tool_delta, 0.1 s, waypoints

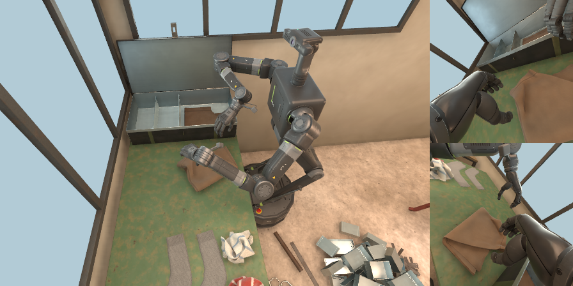R 57 930 853, -13 98 -12, -73 -18 -65, 53, tips 15 13 125, 21 81 125, 4 80 125, -12 81 122, -27 83 110. L -111 945 686, -9 99 14, 58 16 -80, 63, tips 15 -8 124, 21 -86 126, 4 -86 125, -13 -86 122, -27 -88 109. Base. Camera 1933, 0 77 64, 100 0 0

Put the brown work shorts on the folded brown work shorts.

R500500500500500500501t500500500i500500500m500501500r499499501l500500500 L489531492498500501501i500500500m500500500r500500500 B500500500
